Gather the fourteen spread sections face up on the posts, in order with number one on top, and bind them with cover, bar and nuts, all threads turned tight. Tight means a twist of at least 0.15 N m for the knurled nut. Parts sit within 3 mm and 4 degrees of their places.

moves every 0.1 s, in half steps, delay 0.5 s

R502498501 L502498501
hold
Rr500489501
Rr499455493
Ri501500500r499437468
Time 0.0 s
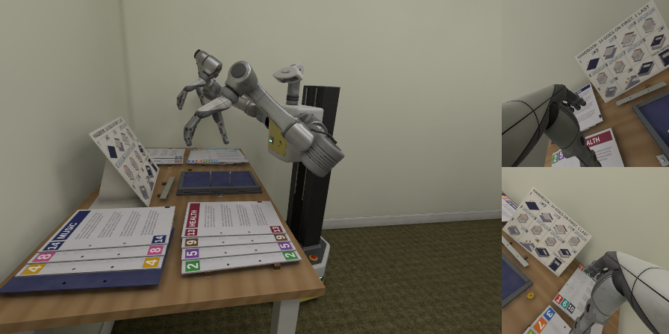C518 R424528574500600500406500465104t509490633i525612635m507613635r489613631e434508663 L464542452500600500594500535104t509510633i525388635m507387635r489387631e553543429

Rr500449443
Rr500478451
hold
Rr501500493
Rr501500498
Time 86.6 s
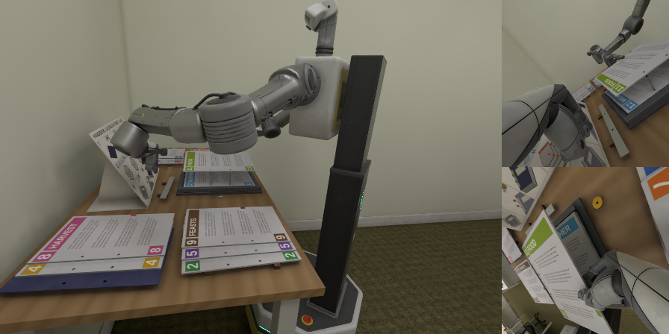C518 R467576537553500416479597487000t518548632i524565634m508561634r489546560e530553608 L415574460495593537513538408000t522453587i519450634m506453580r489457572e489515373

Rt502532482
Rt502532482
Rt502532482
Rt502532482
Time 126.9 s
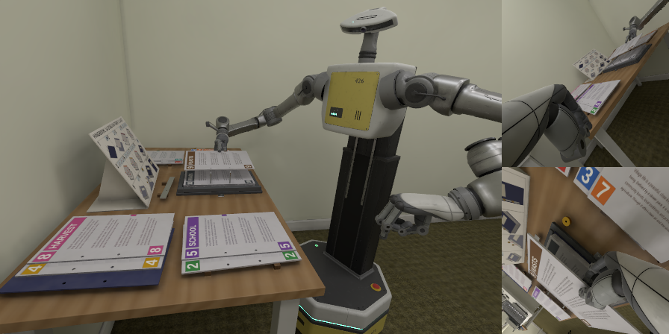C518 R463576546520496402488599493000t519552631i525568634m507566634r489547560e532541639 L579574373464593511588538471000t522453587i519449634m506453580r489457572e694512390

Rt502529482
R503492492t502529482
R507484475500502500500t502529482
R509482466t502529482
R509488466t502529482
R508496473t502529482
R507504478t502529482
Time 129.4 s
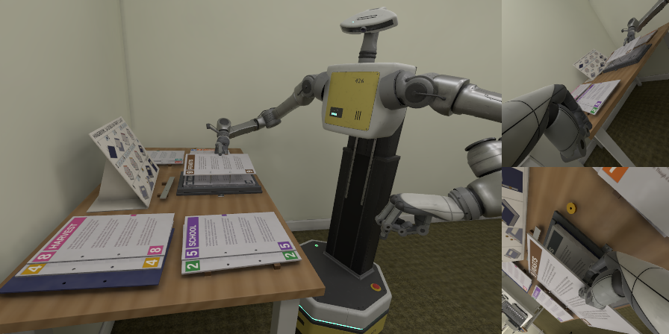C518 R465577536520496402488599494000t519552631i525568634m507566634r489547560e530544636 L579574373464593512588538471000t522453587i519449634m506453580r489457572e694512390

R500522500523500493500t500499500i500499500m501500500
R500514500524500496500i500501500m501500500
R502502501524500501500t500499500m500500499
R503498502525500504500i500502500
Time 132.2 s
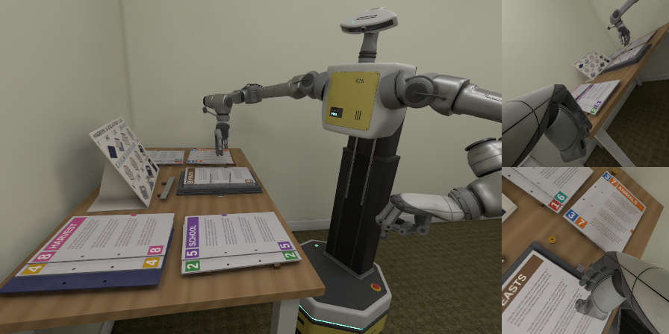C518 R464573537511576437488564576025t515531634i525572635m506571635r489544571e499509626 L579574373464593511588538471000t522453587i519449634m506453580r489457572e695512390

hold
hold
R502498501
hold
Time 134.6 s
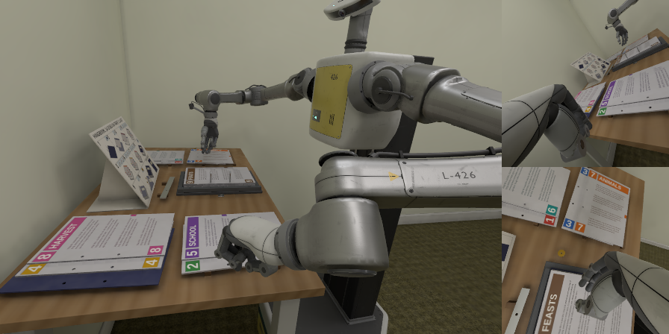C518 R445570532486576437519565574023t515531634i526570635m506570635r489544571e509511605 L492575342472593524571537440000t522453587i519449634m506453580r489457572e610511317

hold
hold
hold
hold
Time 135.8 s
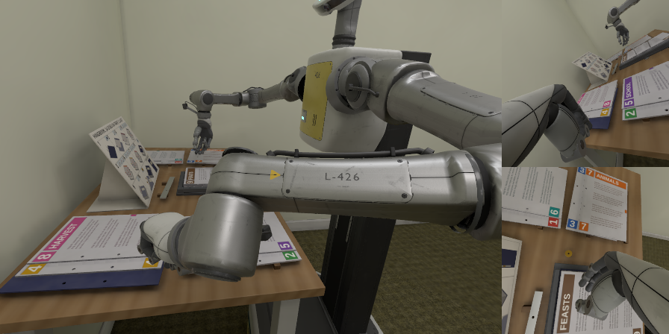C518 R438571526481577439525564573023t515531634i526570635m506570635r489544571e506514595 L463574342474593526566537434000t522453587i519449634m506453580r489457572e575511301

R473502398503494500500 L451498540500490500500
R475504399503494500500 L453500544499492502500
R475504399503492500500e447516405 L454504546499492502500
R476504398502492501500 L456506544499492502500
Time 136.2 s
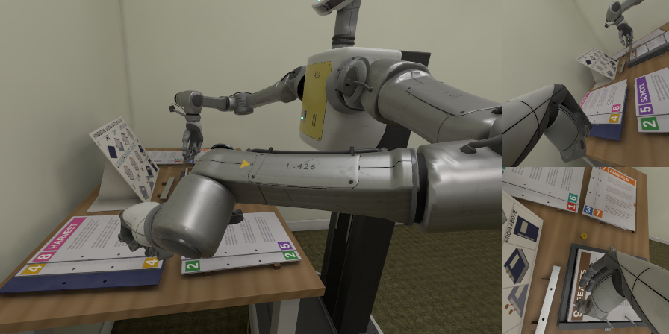C518 R431572504486579441522561577023t515531634i526570635m506570635r489544571e489521581 L452573348473593525569536438000t522453587i519449634m506453580r489457572e565511300

R476506400502494501500 L457510545499492502500
R476508400502494501500 L459514546499492502500
R476510400502492501500 L460518548499492502500
R476514400502492501500 L462522546499492502500
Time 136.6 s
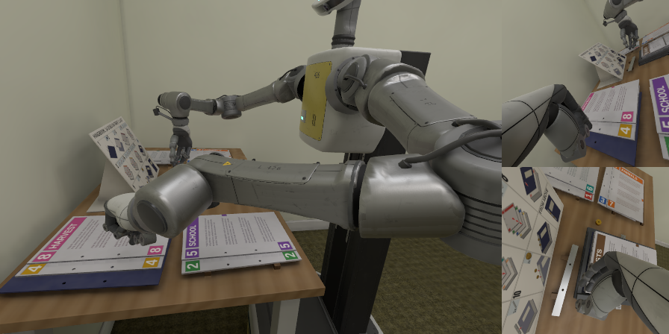C518 R425573481490581443518558579023t515531634i526570635m506570635r489544571e474524562 L441573357473593523573536442000t522453587i519449634m506453580r489457572e555516302

R475516402502494501500 L467530543500492500500
R477520403499494502500e488502395 L472536539500494500500
R479530410499494502500 L479540530499496502500
R483540421500496503500 L487540523
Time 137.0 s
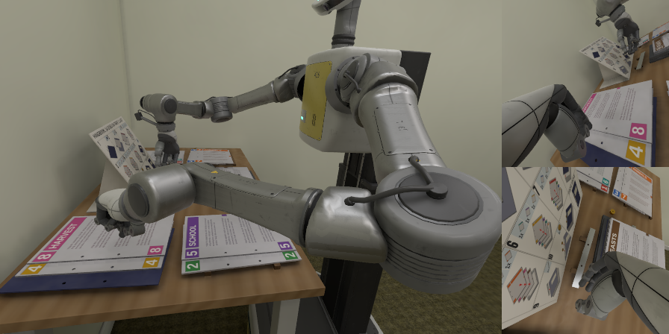C518 R419575458493582444513557581023t515531634i526570635m506570635r489544571e464526541 L431576366471594521576535446000t522453587i519449634m506453580r489457572e547530307

R487544445500498503500 L493534515499498502500
R493540467498498503500 L498526509
R497526488 L501514506
hold
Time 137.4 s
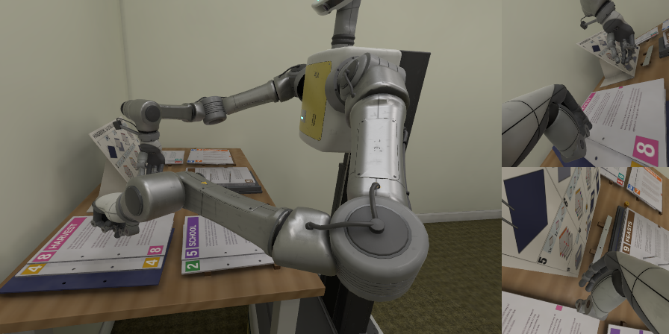C518 R414580436497583444509556583023t515531634i526570635m506570635r489544571e459525517 L424584375471594519579535450000t522453587i519449634m506453580r489457572e539543316

hold
hold
hold
hold
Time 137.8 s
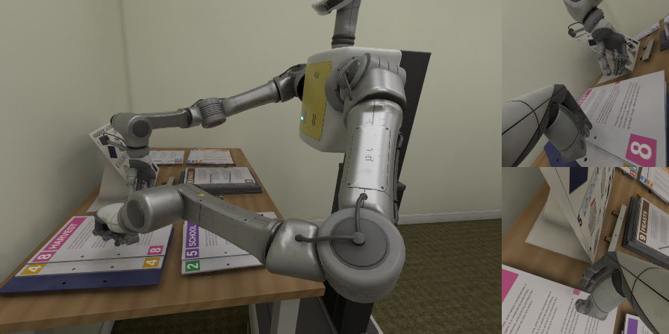C518 R411589425498583445506555583023t515531634i526570635m506570635r489544571e460525501 L422591377470594519579535450000t522453587i519449634m506453580r489457572e538549321

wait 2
L502496504
R502498504 L501496506
R501498506 L499496504
hold
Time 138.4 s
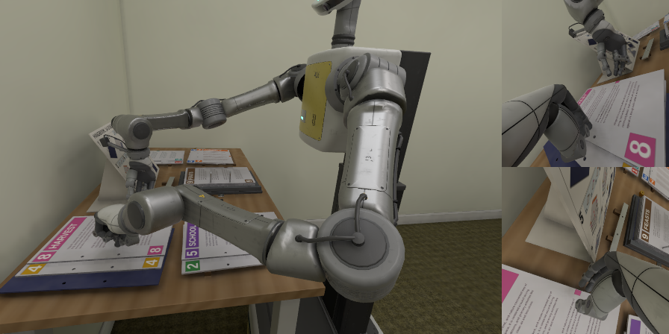C518 R411590425497583444506556583023t515531634i526570635m506570635r489544571e460526501 L422591377470594519579535450000t522453587i519449634m506453580r489457572e538550322

hold
hold
R504514501 L505506504
R506530499 L507514508
R506536499 L505518506
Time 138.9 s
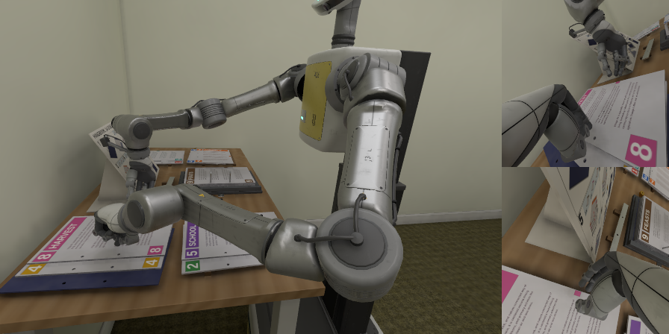C518 R411590425497583444506556583023t515531634i526570635m506570635r489544571e460526502 L422591377470594519579535450000t522453587i519449634m506453580r489457572e538550322

R504532498 L502516504
R506520492 L502516501
R505506487 L502514501
R504496488496500502500 L502508501
R503492492492500501500
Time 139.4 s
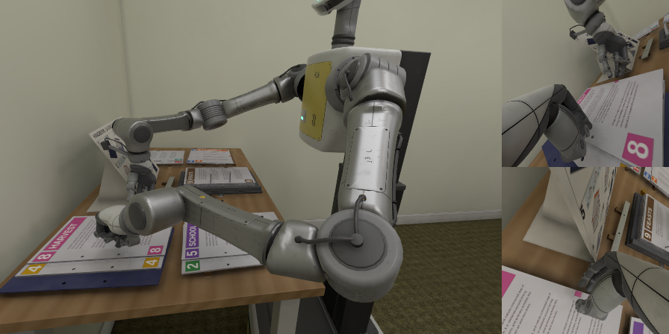C518 R411593425498583444506556583023t515531634i526570635m506570635r489544571e461527501 L422593378470594519579535450000t522453587i519449634m506453580r489457572e538551322

R503490500486500502500
R502488501480500502500 L502508501
R504486501480500502500
R504486501480500502500
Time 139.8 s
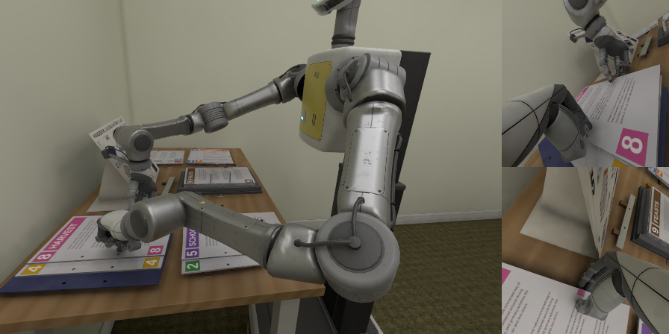C518 R412598423498583444506556583023t515531634i526570635m506570635r489544571e462529498 L422596378470593519579536450000t522453587i519449634m506453580r489457572e538552323

R503488500478500503500m501497499
R503492500478500503500i499497499e512528530 Li500499500
R504492495480500502500e512526520
R503492492486500502500i500498500
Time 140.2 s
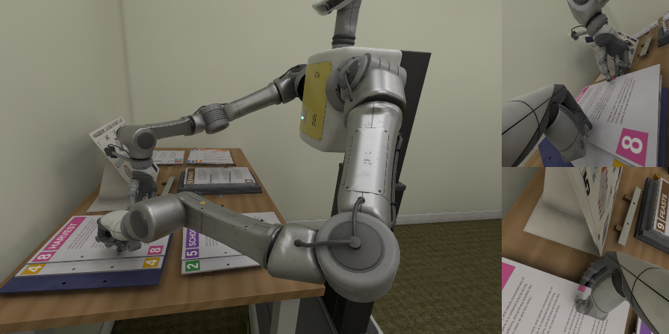C518 R412597422496578438505562578025t515531634i526571636m507572636r489544571e462531503 L422596378470593519579536450000t522453587i519449634m506453580r489457572e538552323

R505488491488500503500t501504500i500499500m499498499 Li499497501
R505484491488500503500i500499500 L503510502i499496501
R503478492492498504500m499498499 L504488501
R503470492496498505500t500503500m500498499 L504462498
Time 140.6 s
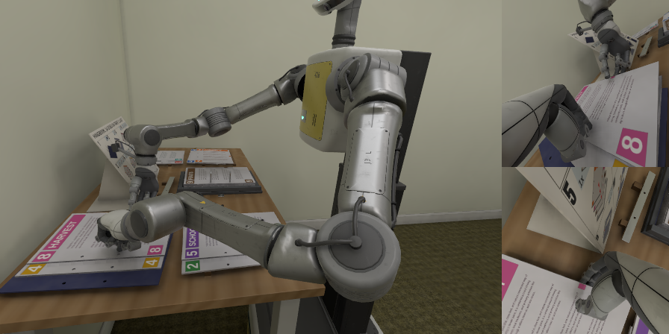C518 R413594421495566425504575566025t515531634i526572636m507572636r489544571e464536511 L422596378469593519579536450000t522453587i519449634m506453580r489457572e538552323

R505464491499500504500t500503501m500499500 L510430490500502500500i500501500
R506464492501500506500 L528412481500504500500i500501500
R508464493499498507500t501504500 L550418465500508500500i500502500
R506466492t501506500 L570436453502514501500i501503499
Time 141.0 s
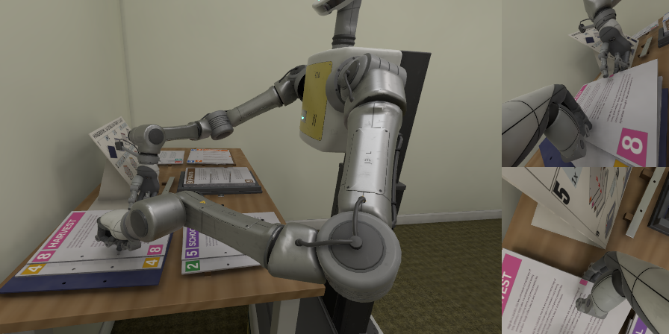C518 R413591418493558419503581558023t516534634i526573636m507572636r489544571e466539514 L422595378469593519579536450000t522453587i519448634m506453580r489457572e538552323

R505468491499498504500 L585456450502518501500i500502499
R504466488499498504500t501505500 L595474453503518500500
R504466488499498504500t500501499i500498499m500498499 L599490461503518500500i500501500
R505468487499496504500t501510496i499493499m500493498r500500498 L600500469503518500500i500503499
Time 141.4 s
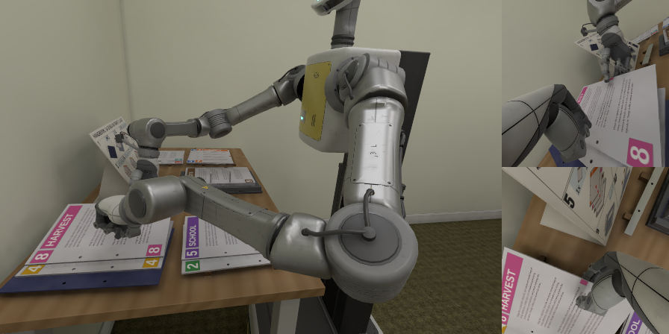C518 R413585416492557418499582557019t516537635i526572636m507572636r489544571e465537514 L425583375470594519579535449000t522453587i518446635m506453580r489457572e540545317

R507470488501496506500t502523489i498487496m499487495r500500497 L587504479501514498500i500501500
R507470485501498506500t504534481i497481493m499482492r500500497 L566506490501510498500i500499500
R505470484499498504500t504531481i498482493m499483492r500500497e496492482 L537504498501508498500
R506470482499496504500t503530482r500500497
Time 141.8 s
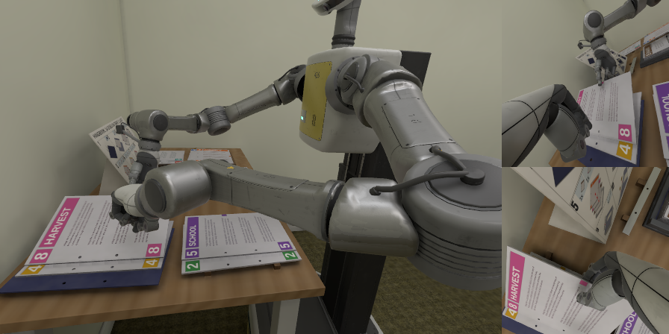C518 R414578414491556418495582557013t517543635i526572636m507572636r489544571e463534514 L442573365471593523572537441000t522453587i519448634m506453580r489457572e554522303

R505470484499496504500t503530482i498482493r500500497 Li500498501
R507468485499498504500t503530481r500500497 Li500498501
R510462490498496503500t503531481r500501497
R513458500496494502500t503531481r500501497 Li499499500
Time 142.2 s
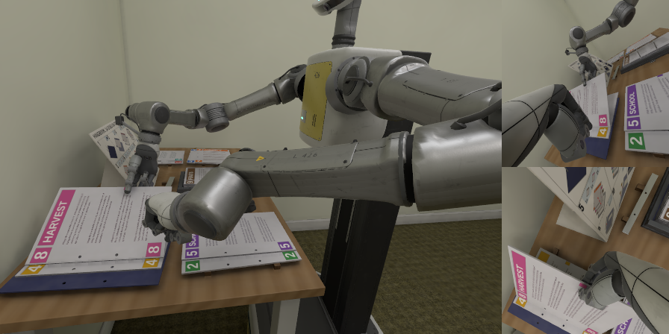C518 R415571410490556418491582557000t519552631i525566634m506566634r489544569e462531512 L460574360473593527565538435000t522453587i519449634m506453580r489457572e564504299

R520448520493492502500t503531481m499486493r500501497
R529444541490488500500t503531481 L503498502
R541454565486482499500t503531481r500501498 Li500498501
R549466584481480498500t503531481r499502499e523530594 Li500498501
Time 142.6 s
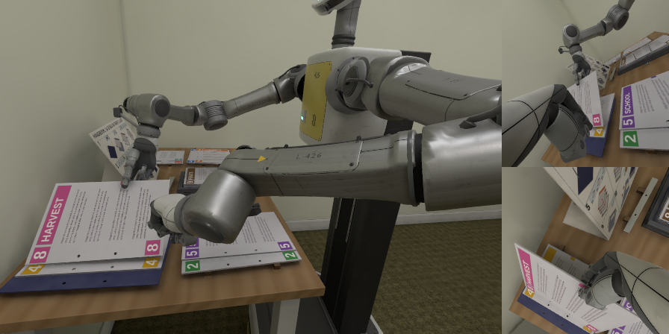C518 R416565406491556418487581557000t519551631i526566634m506565634r489544565e460528509 L461574360474593527564538433000t522453587i519450634m506453580r489457572e565504299

R551478593481480495500t503531481e535540601
R552488596481482495500t503531481e542540602
R551496598481484495500t503531481e551538603
R548500598481484495500t503531481e559536600
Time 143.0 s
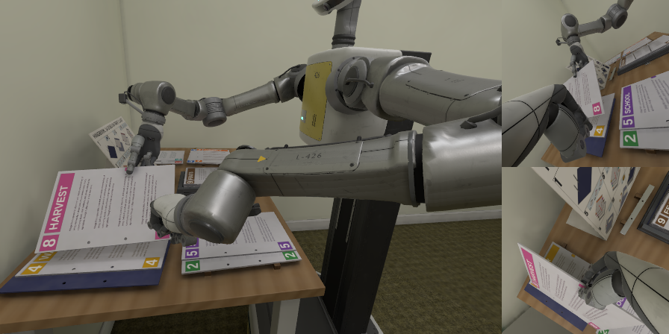C518 R420555409495553415483583553000t519551632i525566634m506564633r489545561e459526516 L462574359474593528564538433000t522453587i519451634m506453580r489457572e565504299

R545504601481486495500t503531481e567534596
R542506602482490496500t503532481e574532593
R541508603482492496500t503531481
R540510602482494494500t503532481
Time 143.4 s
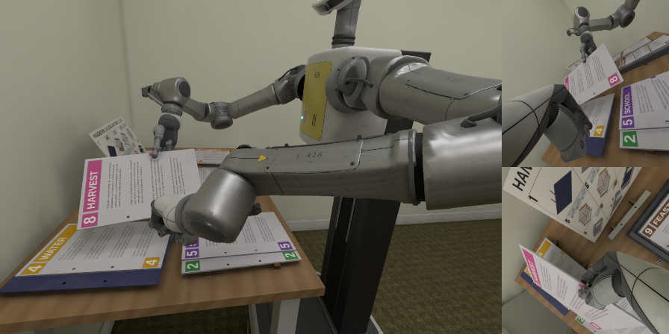C518 R431550428508541409478589539000t519551632i525566634m505564633r488547560e466533538 L462574360474593527564538433000t522453587i519449634m506453580r489457572e565504299

R537512602484496495500t503532481
R536514604484498495500t503532481
R534516605484498495500t503532480
R533516604484500495500t502532480
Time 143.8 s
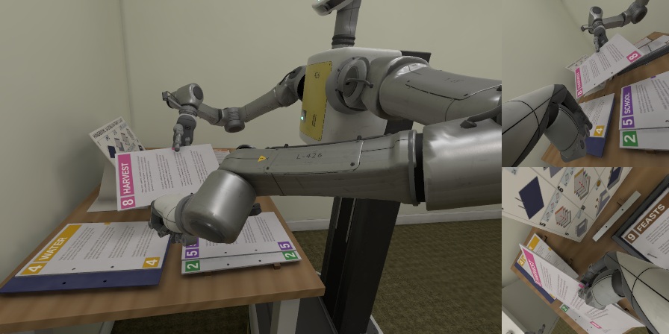C518 R441550449517530406478594526000t519551632i525566634m505564633r488547560e480539559 L462574360474593527564538433000t522453587i519449634m506453580r489457572e565504299

R531518603485502496500t502532480e599508549
R530518602487504497500t502532480e598506541
R527520602487504497500t502532480m501487494
R526522604485506496500t502532480
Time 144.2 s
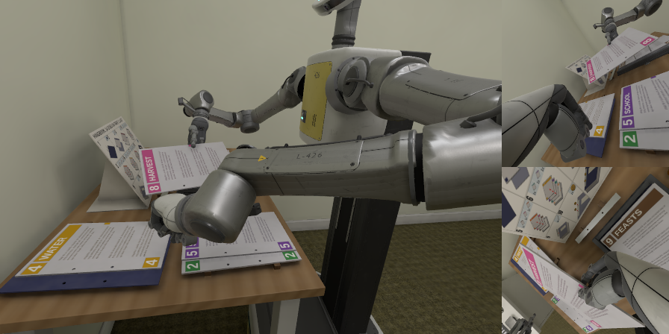C518 R450552471520519404480597515000t519551632i525566634m505564633r488547560e500542578 L462574360474593528564538433000t522453587i519449634m506453580r489457572e565504299

R524522602485508496500t502532480
R524524602487508497500t502532480
R523526601488508499500t502532480
R521526603488510499500t502532480
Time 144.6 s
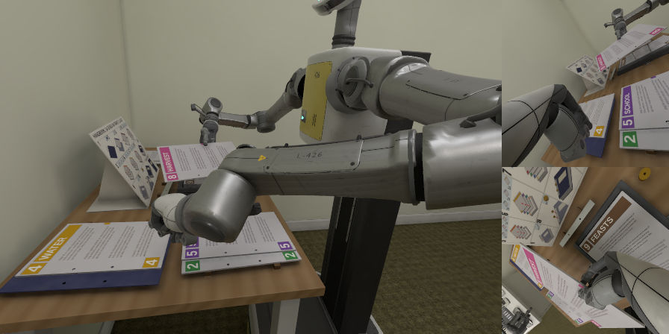C518 R456555493519509402483598505000t519551632i525566634m505564633r488547560e522543589 L462574360474593527564538433000t522453587i519449634m506453580r489457572e565504299

R520530602490512497500t502532480
R519532599491512498500t502532480
R518538598491512498500t502532480
R515542591493512499500t502532480
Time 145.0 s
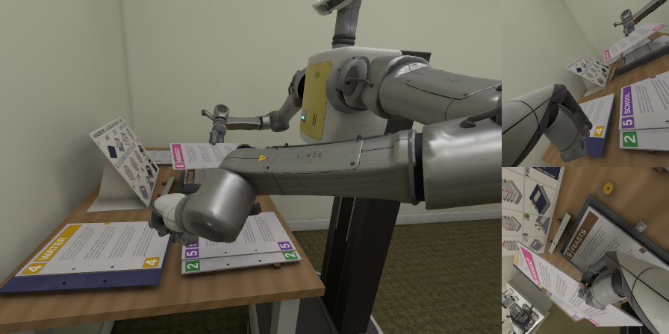C518 R461560516514499401485599497000t519551632i526566634m508565634r488547560e541542595 L462574360474593527564538433000t522453587i519449634m506453580r489457572e565504299

R511546567494510501500t502532480
R508542542496508499500t502532480
R505526519t502532480
Rt502532480
